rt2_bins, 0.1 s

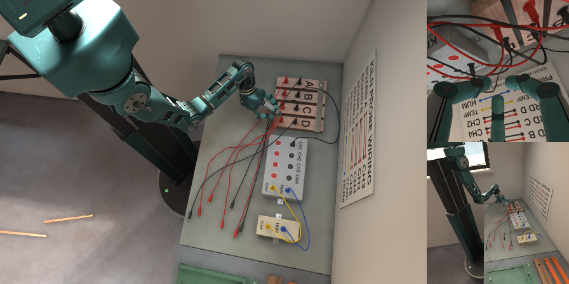R 258 388 153, 69 32 -65, 19 78 60, 23, tips 0 -19 152, 17 10 153, -17 10 153. Base. Camera 550 -42 1247, -33 15 -93, 70 70 -14

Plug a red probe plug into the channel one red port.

0 139 108 121 112 124 137 216 128 128 128 128 128 128 128 128 128 128 128 128
